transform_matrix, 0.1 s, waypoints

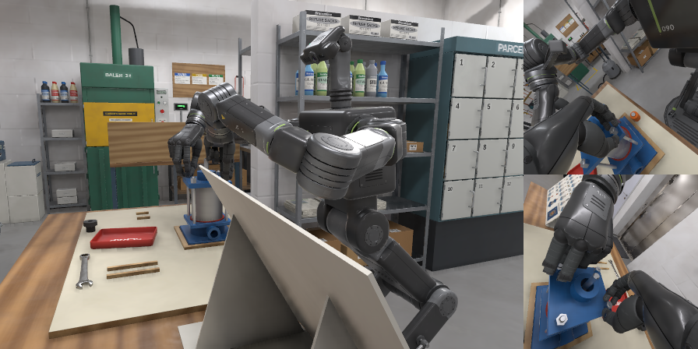R 476 -44 184, 6 7 -100, 66 75 9, 11, tips 15 34 123, 24 59 125, 6 61 125, -10 40 59, -22 39 53. L 393 47 186, -3 -9 -100, 26 96 -9, 13, tips 14 -33 124, 24 -61 126, 5 -62 125, -10 -41 58, -22 -40 52. Base. Camera 647 971 343, -35 -92 -16, -93 36 1
right matrix: -0.750 0.658 0.064 0.476 0.661 0.747 0.068 -0.044 -0.003 0.093 -0.996 0.184; gripper: 0.011; thumb: 0.015 0.034 0.123; index: 0.024 0.059 0.125; middle: 0.006 0.061 0.125; ring: -0.010 0.040 0.059; little: -0.022 0.039 0.053
left matrix: -0.964 0.263 -0.028 0.393 0.264 0.960 -0.091 0.047 0.003 -0.095 -0.995 0.186; gripper: 0.013; thumb: 0.014 -0.033 0.124; index: 0.024 -0.061 0.126; middle: 0.005 -0.062 0.125; ring: -0.010 -0.041 0.058; little: -0.022 -0.040 0.052
base: 0.000 0.000 0.000

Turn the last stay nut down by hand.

right matrix: -0.959 0.280 0.032 0.478 0.282 0.955 0.096 -0.044 -0.003 0.101 -0.995 0.184; gripper: 0.012; thumb: 0.015 0.033 0.123; ring: -0.010 0.041 0.058; little: -0.021 0.039 0.053
left matrix: -0.984 -0.175 0.021 0.394 -0.177 0.979 -0.098 0.046 -0.003 -0.100 -0.995 0.185; gripper: 0.014; thumb: 0.014 -0.032 0.124; middle: 0.006 -0.062 0.125; ring: -0.010 -0.040 0.062; little: -0.022 -0.040 0.055
